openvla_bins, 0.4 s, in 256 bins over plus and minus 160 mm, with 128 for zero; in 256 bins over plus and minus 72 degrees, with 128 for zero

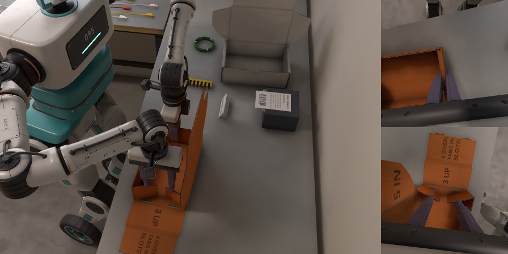R -85 159 1098, 0 62 79, -98 -16 13, 59. L -46 25 1258, 1 63 78, 22 -76 61, 9. Base. Camera 1040, 0 -62 -78

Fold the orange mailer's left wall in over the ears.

125 131 98 128 138 140 40 128 123 122 128 128 128 0 128 128 128
